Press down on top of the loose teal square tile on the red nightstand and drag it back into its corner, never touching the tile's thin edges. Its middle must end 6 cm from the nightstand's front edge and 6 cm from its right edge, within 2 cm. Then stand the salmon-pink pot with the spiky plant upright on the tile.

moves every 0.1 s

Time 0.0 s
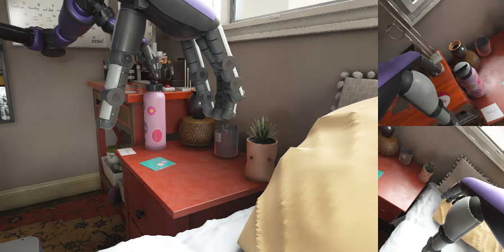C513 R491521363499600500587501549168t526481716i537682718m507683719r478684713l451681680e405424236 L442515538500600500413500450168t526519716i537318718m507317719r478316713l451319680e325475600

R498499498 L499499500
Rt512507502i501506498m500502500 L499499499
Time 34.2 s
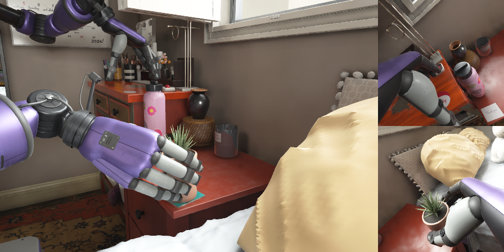C513 R494567414558558558571500429101t526518717i537646719m507645719r478642713l451647692e359541296 L442515538500600500413500450168t526519716i537318718m507317719r478316713l451319680e316459597

Rt501495500l501505500
Rl500505500
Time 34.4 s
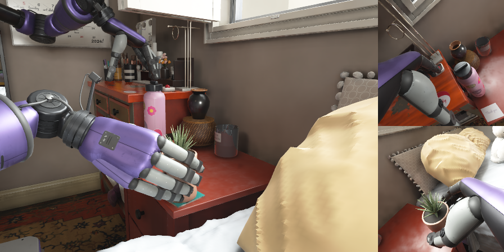C513 R494567414558558558571500429107t526515717i537649719m507648719r478649713l452649692e359541296 L442515538500600500413500450168t526519716i537318718m507317719r478316713l451319680e316459597

hold
R496497497t500493500i500507500m500507500r500507500l501505500
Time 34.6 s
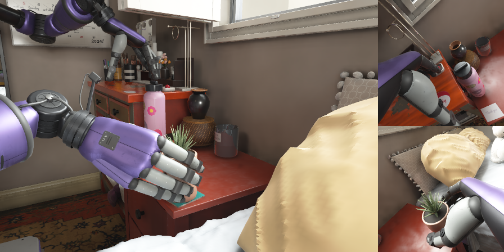C513 R494567414558558558571500429107t526515717i537649719m507648719r478649713l452653692e359541296 L442515538500600500413500450168t526519716i537318718m507317719r478316713l451319680e316459597

R492494492t500488500i500512500m500513500r500513500l501507498e503499498
R485490485t500489500l500509497e499496490
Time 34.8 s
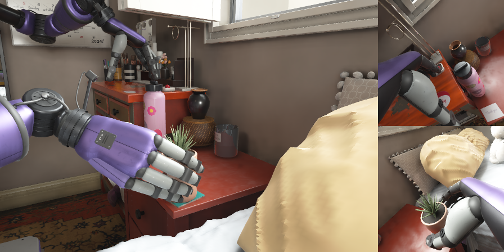C513 R491565412558558558571500429125t526507718i537658720m507658719r478659713l453658690e358540294 L442515538500600500413500450168t526519716i537318718m507317719r478316713l451319680e316459597

R478487478l499508497e493493482
R473485474e488491477
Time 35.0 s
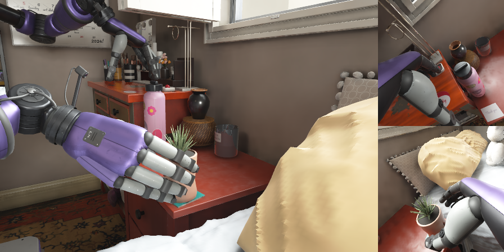C513 R486562407558558558571500429131t526503718i537660719m507661719r478662713l452663688e355538289 L442515538500600500413500450168t526519716i537318718m507317719r478316713l451319680e316459597

R472484473e487489476
R477486476e490490480
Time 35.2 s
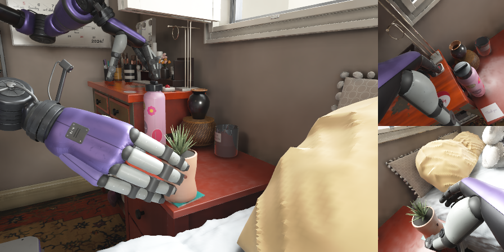C513 R480559401558558558571500429132t526503718i537660719m507661719r478662713l451664688e351535282 L442515538500600500413500450168t526519716i537318718m507317719r478316713l451319680e316459597

R483490483e494494488
R490494490e500499497
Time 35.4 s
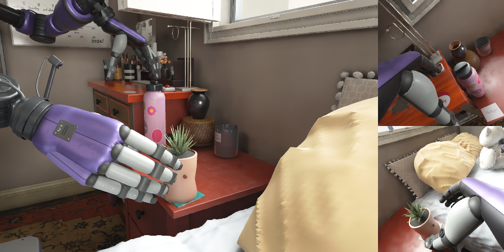C513 R477557398558558558571500430132t526503718i537660719m507661719r478662713l451664688e348533277 L442515538500600500413500450168t526519716i537318718m507317719r478316713l451319680e316459597

R496497496e504502504
Re506504507
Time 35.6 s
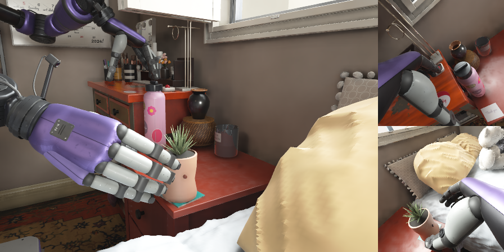C513 R477556398558558558571500429132t526503718i537660719m507661719r478662713l451664688e347532276 L442515538500600500413500450168t526519716i537318718m507317719r478316713l451319680e316459597

hold
hold
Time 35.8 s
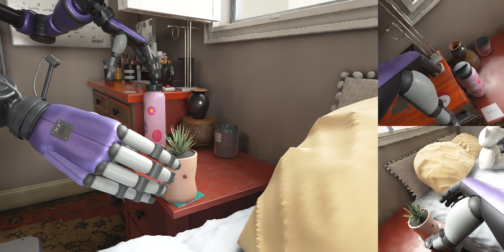C513 R477557398558558558571500429132t526503718i537660719m507661719r478662713l451664688e347532276 L442515538500600500413500450168t526519716i537318718m507317719r478316713l451319680e316459597

R499499499
hold
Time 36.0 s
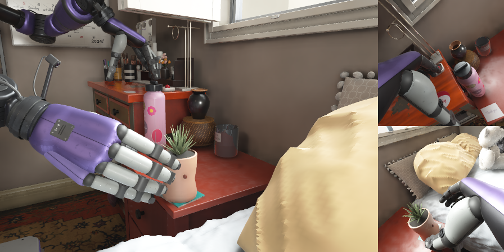C513 R477557398558558558571500429132t526503718i537660719m507661719r478662713l451664688e347532276 L442515538500600500413500450168t526519716i537318718m507317719r478316713l451319680e316459597

R499500499
hold
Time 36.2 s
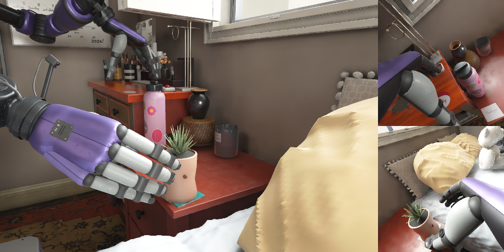C513 R477557398558558558571500429132t526503718i537660719m507661719r478662713l451664688e347532276 L442515538500600500413500450168t526519716i537318718m507317719r478316713l451319680e316459597

hold
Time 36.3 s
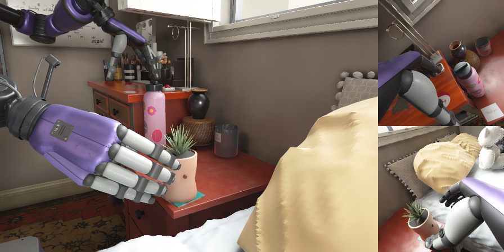C513 R477557398558558558571500429132t526503718i537660719m507661719r478662713l451664688e347532276 L442515538500600500413500450168t526519716i537318718m507317719r478316713l451319680e316459597

hold
hold
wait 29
done
